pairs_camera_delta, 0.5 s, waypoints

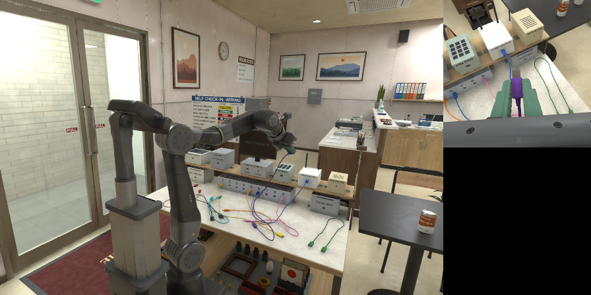R 307 13 1080, 60 54 60, 59 21 -78, 14. Base. Camera 656, 2 -97 -24

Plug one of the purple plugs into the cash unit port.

position x=+92 y=+167 z=+53 rotation rx=-5.5 ry=-6.5 rz=+5.1 grip=-14 | base forward=+0 left=+0 turn_left=+0.0
